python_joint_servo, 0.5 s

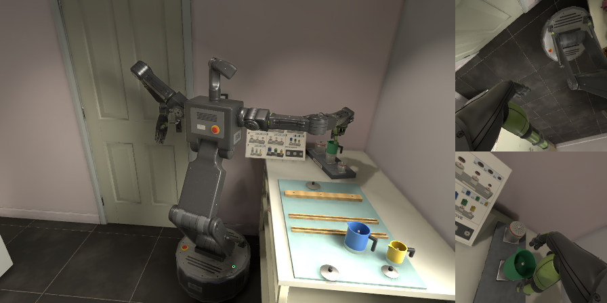R joints 33 94 -35 72 116 -58 -37, 416 -621 176, 0 1 -100, 98 19 0, 83, tips 15 -2 124, 24 96 125, 6 96 125, -10 40 66, -21 39 59. L joints 16 133 -61 138 116 -70 31, 24 379 162, -88 -37 -30, -21 -25 94, 96, tips 15 12 123, 21 -106 124, 4 -106 125, -13 -107 122, -28 -104 102. Torso joints 458. Base. Camera -1232 -643 785, 83 37 -42, 42 -91 2
right.servo_j([0.581, 1.640, -0.613, 1.258, 2.016, -1.017, -0.650])
right.gripper.move(0.083)
right.move_thumb(0.015, -0.002, 0.124)
right.move_index(0.024, 0.096, 0.125)
right.move_middle(0.006, 0.096, 0.125)
right.move_ring(-0.010, 0.040, 0.066)
right.move_little(-0.021, 0.039, 0.059)
left.servo_j([0.278, 2.324, -1.057, 2.411, 2.017, -1.223, 0.547])
left.gripper.move(0.096)
left.move_thumb(0.015, 0.012, 0.123)
left.move_index(0.021, -0.106, 0.124)
left.move_middle(0.004, -0.106, 0.125)
left.move_ring(-0.013, -0.107, 0.122)
left.move_little(-0.028, -0.104, 0.102)
torso.move(0.458)
base.move(0.000, 0.000, 0.000)

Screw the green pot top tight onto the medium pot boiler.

right.servo_j([0.607, 1.588, -0.578, 1.185, 2.027, -1.118, -0.805])
right.move_little(-0.021, 0.038, 0.059)
